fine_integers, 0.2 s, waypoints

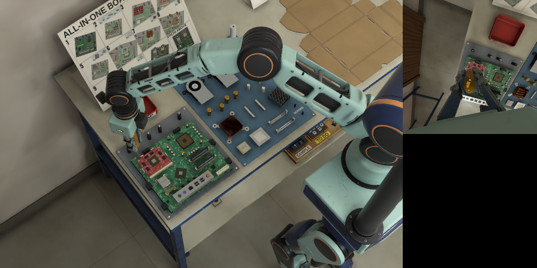R 502 424 149, 0 0 -100, 55 -84 0, 18. Base. Camera -184 678 1521, 38 -27 -88, -61 -80 -2
50151,42407,14893,-30091,-8964,8,1824,0,0,0

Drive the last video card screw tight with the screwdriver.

50143,42819,14793,-29297,-11299,-127,0,5,7,-1
